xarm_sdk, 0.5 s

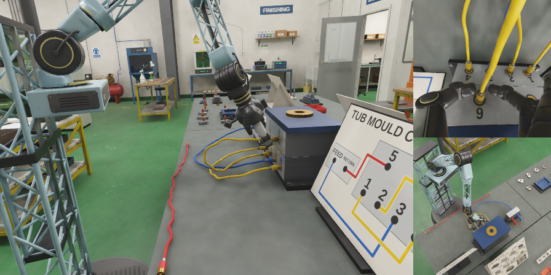R 718 -181 142, 47 -6 -88, 23 97 6, 22, tips 0 -24 158, 30 125 157, 0 21 160, -30 124 158. Camera 259 -1000 457, 26 92 -30, 96 -29 -5
arm.set_servo_cartesian([717.9, -181.2, 142.4, 176.4, 27.9, 165.2])
arm.set_gripper_position(121)
arm.move_thumb(0.0, -23.6, 157.8)
arm.move_index(30.3, 124.6, 156.7)
arm.move_middle(0.0, 21.3, 160.4)
arm.move_ring(-30.3, 123.9, 157.6)

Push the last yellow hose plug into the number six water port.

arm.set_servo_cartesian([716.8, -180.7, 146.0, 176.4, 27.9, 165.2])
arm.set_gripper_position(45)
arm.move_thumb(0.0, -18.3, 157.8)
arm.move_index(30.3, 125.5, 156.9)
arm.move_middle(0.0, 13.1, 159.9)
arm.move_ring(-30.3, 125.0, 156.5)
